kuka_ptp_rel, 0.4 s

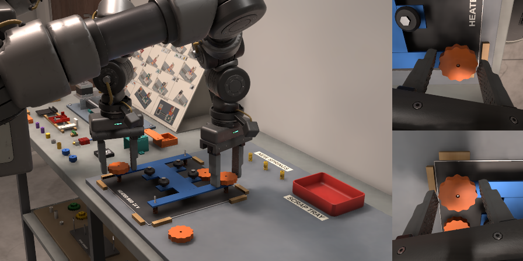R joints 107 4 -126 91 -55 16 -114, 536 -78 915, 0 0 -100, -94 -35 0, 55. L joints 114 -2 -126 130 -47 -3 117, 345 67 915, 0 0 -100, -99 12 0, 55. Torso joints 740. Camera 15 -1104 1456, 38 85 -36, 91 -41 -1

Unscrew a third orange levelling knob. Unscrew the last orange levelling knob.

R: PTP_REL {A1 -4.18, A2 2.18, A3 7.46, A4 -1.25, A5 -7.67, A6 -3.65, A7 43.04}
L: PTP_REL {A1 -0.22, A2 -0.04, A3 0.00, A4 -0.07, A5 -0.13, A6 -0.18, A7 -46.07}
SET_torso({t1 1.5})
